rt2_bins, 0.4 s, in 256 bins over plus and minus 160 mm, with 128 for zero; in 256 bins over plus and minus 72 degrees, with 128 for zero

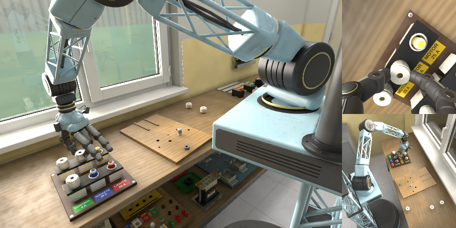R 680 369 94, 0 0 -100, -94 -33 0, 31, tips 0 -26 177, 30 125 157, 0 28 178, -30 125 157. Camera -50 644 544, 60 -69 -41, -77 -64 -5

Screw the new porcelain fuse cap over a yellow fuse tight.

0 127 128 128 128 128 130 200 128 116 132 128 128 128 128 141 132 128 128 128
